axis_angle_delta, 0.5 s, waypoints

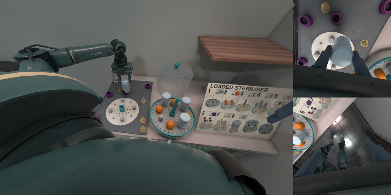R 404 -213 357, 0 0 -100, 0 -100 0, 110. L 413 457 190, 0 0 -100, 54 -84 0, 50. Base. Head 36 49. Camera 92 47 595, 53 39 -75, 59 -80 0

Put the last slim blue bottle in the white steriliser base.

right position: 0.0 0.0 0.0
left position: -2.4 -19.4 3.4; rotation: -0.02 0.02 -1.00 18.8; gripper: 4.6
